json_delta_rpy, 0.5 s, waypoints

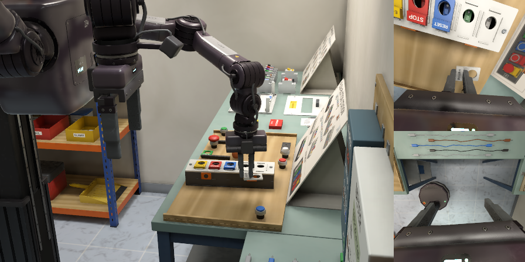R 380 -483 428, 0 0 -100, 0 -100 0, 110. L 540 92 92, 0 0 -100, 99 14 0, 15. Base. Camera 612 -1199 711, -15 92 -35, 99 14 -4

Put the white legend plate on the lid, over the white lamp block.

{"left": {"position": {"x": 19.9, "y": 45.1, "z": 11.5}, "rotation": {"roll": 0.1, "pitch": 0.1, "yaw": 43.0}, "grip": 0.00}, "base": {"forward": 0.2, "left": -0.1, "turn_left": 0.0}}
